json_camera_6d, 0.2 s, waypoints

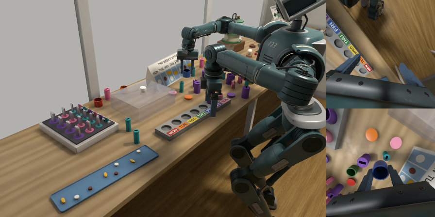R 131 -207 1495, -1 86 51, -100 -3 3, 43. L 181 -12 1035, 0 86 51, 1 51 -86, 110. Base. Camera 685, 0 -87 -50
{"right": {"position": [0.131, -0.207, 1.495], "rotation": [-0.042, 0.505, -0.862, -0.999, -0.026, 0.034], "gripper": 0.043}, "left": {"position": [0.181, -0.012, 1.035], "rotation": [1.000, -0.006, 0.004, 0.007, 0.507, -0.862], "gripper": 0.110}, "base": [0.000, 0.000, 0.000]}

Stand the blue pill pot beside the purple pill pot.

{"right": {"position": [0.146, -0.181, 1.452], "rotation": [-0.042, 0.499, -0.865, -0.999, -0.025, 0.034], "gripper": 0.031}, "left": {"position": [0.181, -0.012, 1.035], "rotation": [1.000, -0.006, 0.004, 0.007, 0.507, -0.862], "gripper": 0.110}, "base": [0.000, 0.000, 0.000]}
